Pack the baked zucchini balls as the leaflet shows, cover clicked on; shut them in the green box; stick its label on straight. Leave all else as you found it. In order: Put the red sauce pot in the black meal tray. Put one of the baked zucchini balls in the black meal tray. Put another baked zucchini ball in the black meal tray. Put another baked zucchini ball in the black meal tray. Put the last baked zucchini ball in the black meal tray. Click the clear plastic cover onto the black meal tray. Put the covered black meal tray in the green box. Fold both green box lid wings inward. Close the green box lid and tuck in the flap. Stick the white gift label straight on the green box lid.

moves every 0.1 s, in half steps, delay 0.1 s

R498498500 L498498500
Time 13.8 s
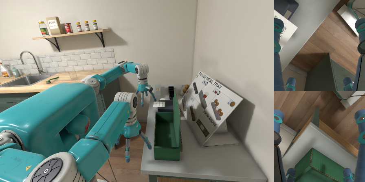C525 R486614355500600500525500597126t500427623i572500623m500572623r428500623e455569290 L503613452500600499476499403126t500573623i573500623m500427623r427500623e466570514

R498492500 L498492500
R498478500e502502502 L498478500e502490500
R498460502e500494504 L498460500e500478500
R498450502e499486506 L498450502e500474500
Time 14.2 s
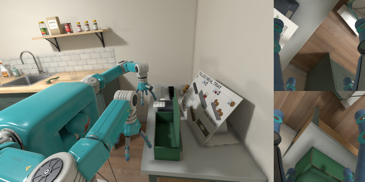C525 R486610355500600501525500597126t500427623i572500623m500572623r428500623e455569290 L503610451500600499476499403126t500573623i573500623m500427623r427500623e466569514

R498450500e499482506 L498450502e502474498
R500454500e497476506 L500454500e500470498
R498464500e498478504 L498464500e500472498
R498464502e498478504 L498464500e500472500
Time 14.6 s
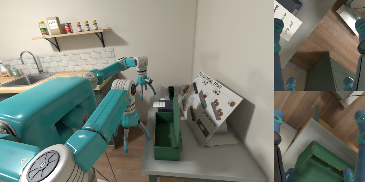C525 R486600355500600500525500597126t500427623i572500623m500572623r428500623e455564291 L502600452500600499476499403126t500573623i573500623m500427623r427500623e466563513

R498460502e497476506 L498460500e500470498
R498466500e498480504 L498464500e500470500
R498480500e498494502 L498482500
Re500504502
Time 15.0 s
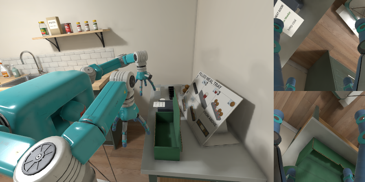C525 R486593355500600500525500597126t500427623i572500623m500572623r428500623e455559292 L502593451500600499476499403126t500573623i573500623m500427623r427500623e467556513

hold
hold
L498494502
hold
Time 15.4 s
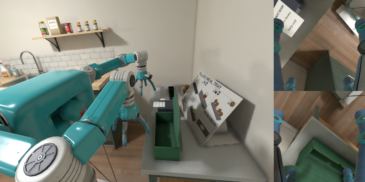C525 R486593355500600500525500597126t500427623i572500623m500572623r428500623e455560293 L502593451500600499476499403126t500573623i573500623m500427623r427500623e467556513

L496476504
L491446509e492466503
R498498500 L479418522e479448510
L466402534e462440520
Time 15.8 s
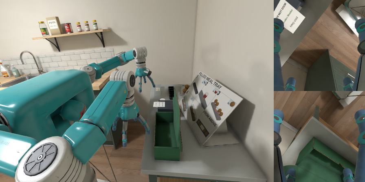C525 R486593355500600500525500597126t500427623i572500623m500572623r428500623e455560293 L501586453500600499476499403126t500573623i573500623m500427623r427500623e466552514

L457402543e449438522
L454408547e445446522
L459420542e456466517
L468434535
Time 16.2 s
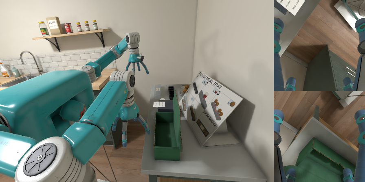C525 R486593355500600500525500597126t500427623i572500623m500572623r428500623e455560293 L492565462501600499476499403126t500573623i573500623m500427623r427500623e455539518

L477454524
L489474511
L496488504
hold
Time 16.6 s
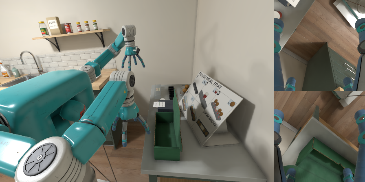C525 R486593355500600500525500597126t500427623i572500623m500572623r428500623e455560293 L488557467500600499475499403126t500573623i573500623m500427623r427500623e450536520

L498498502
hold
L498498500
hold
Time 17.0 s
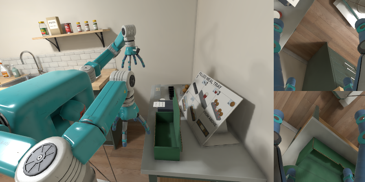C525 R486593355500600500525500597126t500427623i572500623m500572623r428500623e455560293 L488557467500600499475499403126t500573623i573500623m500427623r427500623e450536520

hold
L498494500
hold
hold
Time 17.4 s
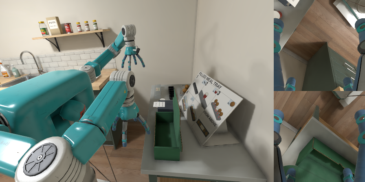C525 R486593355500600500525500597126t500427623i572500623m500572623r428500623e455560293 L488557467500600499475499403126t500573623i573500623m500427623r427500623e451536520

hold
L498498500
L500498498498500498500
L504500498498498496500
L508500497497498494500
L513502493495498491500
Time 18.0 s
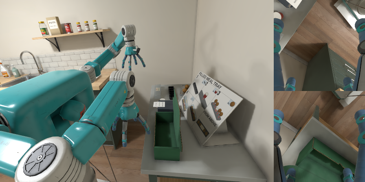C525 R486593355500600500525500597126t500427623i572500623m500572623r428500623e455560293 L489557466502600498476499403126t500573623i573500623m500427623r427500623e450536520

L517502492493498487500e487494505
L523502493492498485500e483492506
L527500493492498483500e485494506
L531500491490498479500e483494506
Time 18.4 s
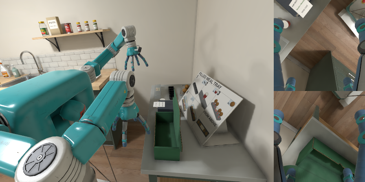C525 R486593355500600500525500597126t500427623i572500623m500572623r428500623e455560293 L494558464512599493477496403126t500573623i573500623m500427623r427500623e448535521

L537500490489498477500e481494506
L539498492489498473500e479496508
L543494495489500471500e477494507
L545490495489502469500
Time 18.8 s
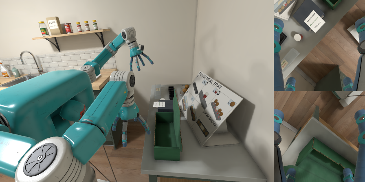C525 R486593355500600500525500597126t500427623i572500623m500572623r428500623e455560293 L504558462530594486478492403126t500573623i573500623m500427623r427500623e445534522

L547484495488502464500
L549482497488504460500
L548476501491506459500
L544472501491506459500
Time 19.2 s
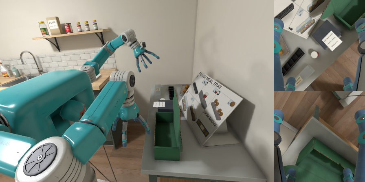C525 R486593355500600500525500597126t500427623i572500623m500572623r428500623e455560293 L515555461554581477473491404126t500573623i573500623m500427623r427500623e439533524

L542466503493508457500
L536462502493512453500
L530458501495516451500e463498510
L522452500498518449500e465502510
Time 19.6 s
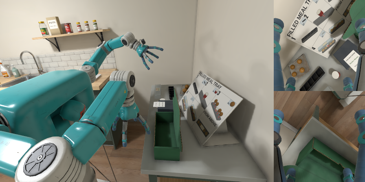C525 R486593355500600500525500597126t500427623i572500623m500572623r428500623e455560293 L525547462576557469464497407126t500573623i573500623m500427623r427500623e432532525

L514446498500520446500e465504508
L505446494502522444500
L493440487506526442500
L482438482513530439500
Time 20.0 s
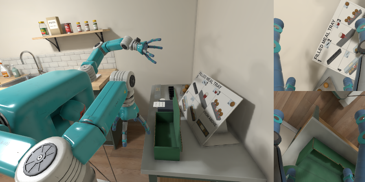C525 R486593355500600500525500597126t500427623i572500623m500572623r428500623e455560293 L528535460586524456452516414126t500573623i573500623m500427623r427500623e425532527

L471440473517534436500
L456446463524538432500
L441452453530542429500
L428464446535546425500
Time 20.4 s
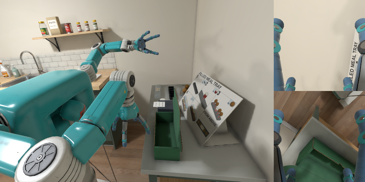C525 R486593355500600500525500597126t500427623i572500623m500572623r428500623e455560293 L520522453575491434448554434126t500573623i573500623m500427623r427500623e420534528

L416482440541550424500e504508502
L406502441547552419500e510508501
L403522447552552415500e514506502
L404538455552554413500e520504500
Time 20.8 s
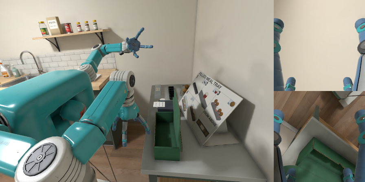C525 R486593355500600500525500597126t500427623i572500623m500572623r428500623e455560293 L500521440536484408477594474126t500573623i573500623m500427623r427500623e420536528

L409552464552554411500e524502499
L420562477553554407500e527500497
L432568492549558405500e531496495
L447572506547560405500e533496494
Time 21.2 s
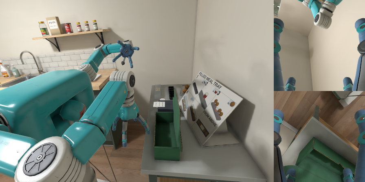C525 R486593355500600500525500597126t500427623i572500623m500572623r428500623e455560293 L480534433494513401543590510126t500573623i573500623m500427623r427500623e424536528

L464568518544562408500
L479562528540562414500
L492554533537562422500
L502544538536560430500
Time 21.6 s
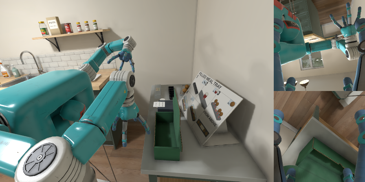C525 R486593355500600500525500597126t500427623i572500623m500572623r428500623e455560293 L473550438474555420592539498126t500573623i573500623m500427623r427500623e431535527

L511536542533558437500
L517526544532556445500
L521518545532554451500
L523512543531550459500
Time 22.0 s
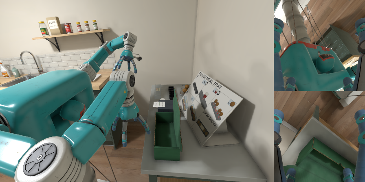C525 R486593355500600500525500597126t500427623i572500623m500572623r428500623e455560293 L477559448478583449592501461126t500573623i573500623m500427623r427500623e437532524

L524504541530544465500
L524498537529540471500e513484489
L522494535527536475500
L521490532525532479500
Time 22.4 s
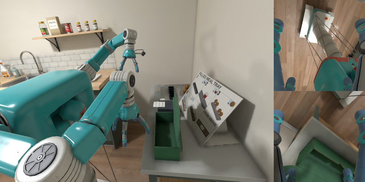C525 R486593355500600500525500597126t500427623i572500623m500572623r428500623e455560293 L483560458488596476573492432126t500573623i573500623m500427623r427500623e441530522

L519492530524528485500
L515490524519522488500
L512488519515518490500
L508490515513514491500
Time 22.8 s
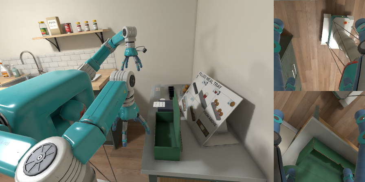C525 R486593355500600500525500597126t500427623i572500623m500572623r428500623e455560293 L487559464496600493557496418126t500573623i573500623m500427623r427500623e443528520

L507492511511510493500
L503494506506506497500
L500496504
hold
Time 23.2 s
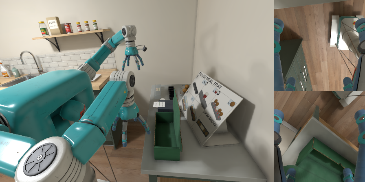C525 R486593355500600500525500597126t500427623i572500623m500572623r428500623e455560293 L489558466500600500551500414126t500573623i573500623m500427623r427500623e444527519

hold
hold
R483488470500490500500e484480462 L496524479500498500500t500495500i495500500m500505500r505500500
R467480436500476500500e468454430 L495554459500496500500t500488500i488500500m500512500r512500500
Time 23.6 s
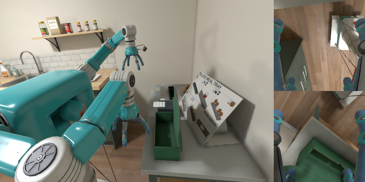C525 R485593354500600500524500597126t500427623i572500623m500572623r428500623e455560293 L489558466500600500551500414126t500573623i573500623m500427623r427500623e444527519

R456472411500464500500e448440408 L490576443500492498500t500488500i488500500m500512500r512500500
R447468399500456500500e433450400 L489590434500490498500t500490500i489500500m500511500r511500500
R443468395500452500500e426472407 L490596430500490500500t500494500i489500500m500511500r511500500
R444468391500448502500e415474410 L490598426500490500500t500495500i489500500m500511500r511500500e557494460
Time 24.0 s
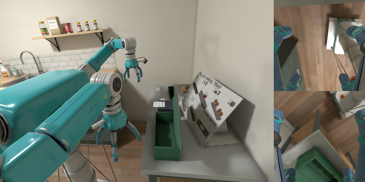C525 R475587334500600501496499600126t500427623i572500623m500572623r428500623e444549274 L487577453500600500557500418104t500559623i558500624m500442624r442500624e450527517

R444468389500446502500e404468419 L490596426500488500500t500495500i489500500m500511500r511500500
R444464391500444500500 L490594430498488500500t500494500i496500500m500504500r504500500
R444466391498444500500 L489584440498492500500t500493500i496500500m500504500r504500500
R446468391498444502500 L492568449498494498500t500492500i496500500m500504500r504500500
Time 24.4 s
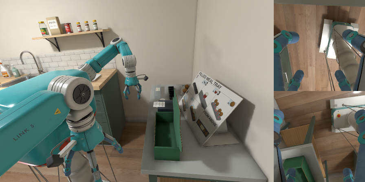C525 R463581310501600501456499590126t500427623i572500623m500572623r428500623e423544255 L485598437499600501563501423087t500552624i548500624m500452624r452500624e464526506

R444468391500446502500 L494552461498494498500t500500499i494500500m500506500r506500500
R444468393500448502500 L495538473t500490499i479500496m500521496r521500496
R448470404498454500500 L496518485t500497500i499500500m500501500r501500500
R457474417498464500500 L498504496500500500500t500490499i491500498m500509498r509500498
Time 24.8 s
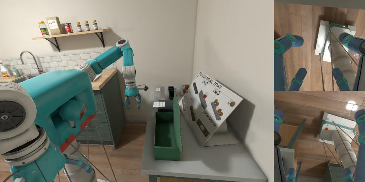C525 R451574286500600501425500566126t500427623i572500623m500572623r428500623e398542245 L484609429500600500566500425067t500544623i536500622m500464622r464500622e474530497

R465478434500472500500 Lt500502500i509500501m500491501r491500501
R474482449500480500500
R483488470498488502500 Li508500501m500492501
R493494487
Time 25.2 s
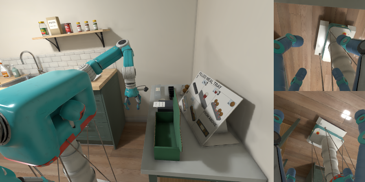C525 R444570272500600500414500550126t500427623i572500623m500572623r428500623e382538244 L484610429500600500566500425072t500543623i542500623m500458623r458500623e475531496

R498496496500498500500
hold
hold
hold
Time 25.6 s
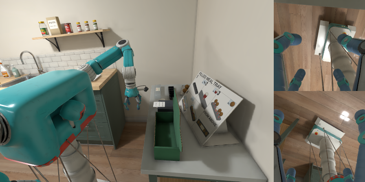C525 R444570271500600500413500549126t500427623i572500623m500572623r428500623e381538244 L484610429500600500566500425075t500544623i544500623m500456623r456500623e475531496

hold
hold
hold
R498496502
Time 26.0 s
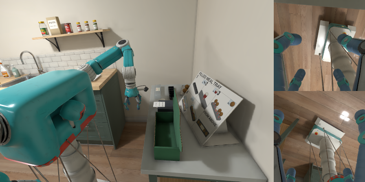C525 R444570272500600500413500549126t500427623i572500623m500572623r428500623e381538244 L484610429500600500566500425075t500544623i544500623m500456623r456500623e475531496

hold
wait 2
B500500502
B500500507
B501500515
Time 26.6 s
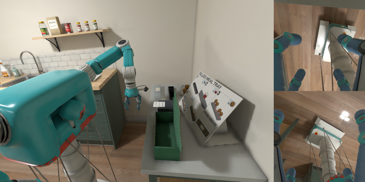C525 R444570272500600500413500549126t500427623i572500623m500572623r428500623e381538244 L484610429500600500566500425075t500544623i544500623m500456623r456500623e475531496

B502500523
L498496502 B502501531
B502502537
L500498502 B502503543
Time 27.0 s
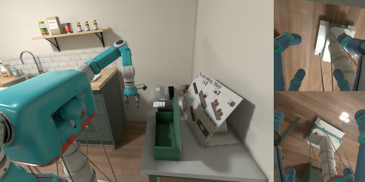C525 R451570275500600500410500543126t500427623i572500623m500572623r428500623e390538243 L482609434500600500570500429075t500544623i544500623m500456623r456500623e468531501

R502498500 B503504548
B504505554
R502498502 B504507559
B504509563
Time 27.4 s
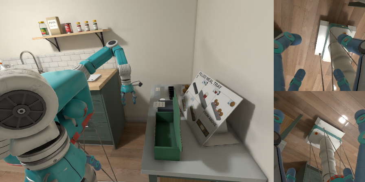C525 R469570284500600500404500529126t500427623i572500623m500572623r428500623e413538244 L476609447500600500580500440075t500544623i544500623m500456623r456500623e452531510

B504511564
B505513566
L498498500 B505515572
L498498502500498500500 B506517573
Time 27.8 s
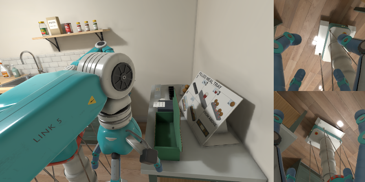C525 R491570301500600500400500509126t500427623i572500623m500572623r428500623e446538250 L464609462500600500591500458075t500544623i544500623m500456623r456500623e427531519

B507520575
B508522575
R500498502 B509524572
R500498502 B509526570
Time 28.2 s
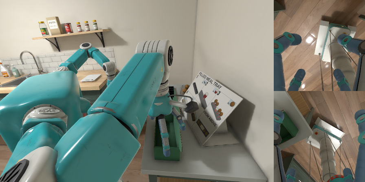C525 R513570328500600500401500484126t500427623i572500623m500572623r428500623e481538267 L445609476500600500599500483075t500544623i544500623m500456623r456500623e395531522

L500498500 B509529565
B509531559
B509533556
B508535553
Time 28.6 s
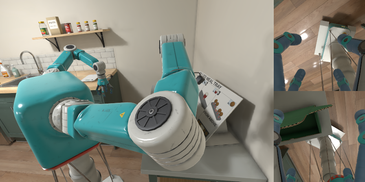C525 R528570360500600500409500459126t500427623i572500623m500572623r428500623e513538293 L425610486500600500600500509075t500544623i544500623m500456623r456500623e365531518

B507538549
R498498498 B506540544
B505542539
L500498500 B504544533
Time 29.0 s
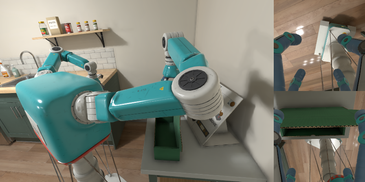C525 R535570389500600500419500441126t500427623i572500623m500572623r428500623e534538320 L408609491500600500596500529075t500544623i544500623m500456623r456500623e343531510

B504546527
B503547521
B502548515
L500496498500502500500 B501550508
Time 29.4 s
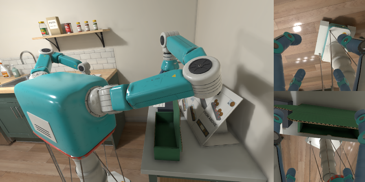C525 R536570410500600500429500430126t500427623i572500623m500572623r428500623e546538342 L396610493500600500590500543075t500544623i544500623m500456623r456500623e328531501

B500551500
R500496496 B498551496
B498552496
R497496494 B502551501
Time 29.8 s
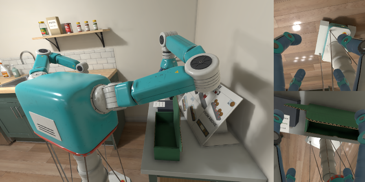C525 R537570416500600500431500427126t500427623i572500623m500572623r428500623e548538348 L394610494500600500589500545075t500544623i544500623m500456623r456500623e326531500

B513551497
L501502506 B526550484
B536549480
B545548479
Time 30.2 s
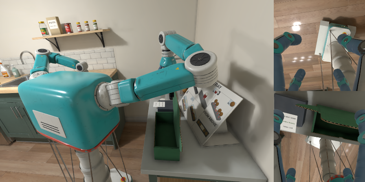C525 R538569426500600500434500425126t500427623i572500623m500572623r428500623e553538359 L393609499500600500587500549075t500544623i544500623m500456623r456500623e325531504

L500498500 B552547479
R500498500 B557546479
B559545478
B559544478
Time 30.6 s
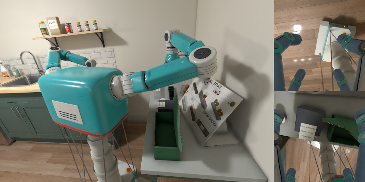C525 R549570448500600500434500425126t500427623i572500623m500572623r428500623e563538381 L404609521500600500587500549075t500544623i544500623m500456623r456500623e336531525

B556543478
B550542478
B542542478
B532541477
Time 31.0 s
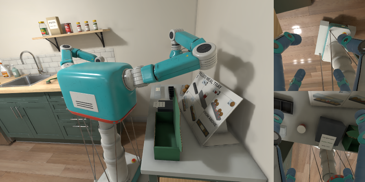C525 R561570472500600500434500424126t500427623i572500623m500572623r428500623e575538404 L415610544500600500587500549075t500544623i544500623m500456623r456500623e347531547

B520541477
hold
B500541473
B498540479
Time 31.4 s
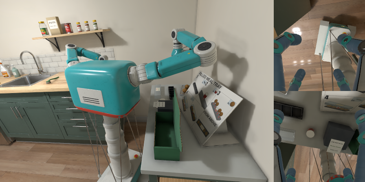C525 R565570479500600500433499426126t500427623i572500623m500572623r428500623e578538410 L421610554500600500588500547075t500544623i544500623m500456623r456500623e353531558

B497538482
B498538472
B498537470
B498536460
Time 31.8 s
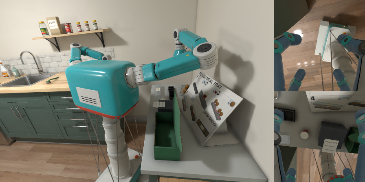C525 R566570470500600500428500430126t500427623i572500623m500572623r428500623e575538402 L427610554500600500591500542075t500544623i544500623m500456623r456500623e359531564

R500496496 B498535455
B498533453
L502498500 B499532445
R500498498500502500500 B500530441
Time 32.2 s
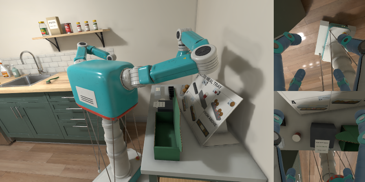C525 R566570453500600500420500440126t500427623i572500623m500572623r428500623e566538384 L440610555500600500596500529075t500544623i544500623m500456623r456500623e374531574

B500528434
B501526427
L500498498 B501524427
B502521421
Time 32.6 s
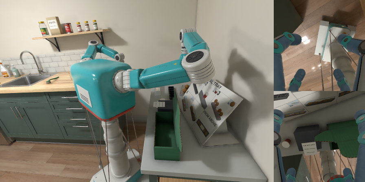C525 R564570430500600500410500457126t500427623i572500623m500572623r428500623e550538363 L458609554500600500599500511075t500544623i544500623m500456623r456500623e397531585

R498498498 B503519417
B503517414
B504514412
B505511415
